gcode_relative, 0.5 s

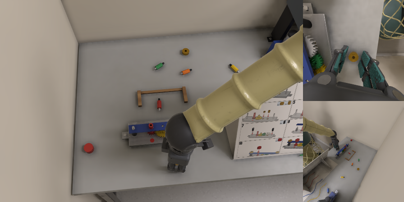R 577 99 25, 0 -1 -100, -85 53 0, 41. Camera 392 237 829, 44 -14 -89, -34 -94 -2

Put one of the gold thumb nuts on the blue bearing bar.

G91 G1 X0.0 Y0.6 Z-0.2 A0.0 B0.0 C0.0 S13.9
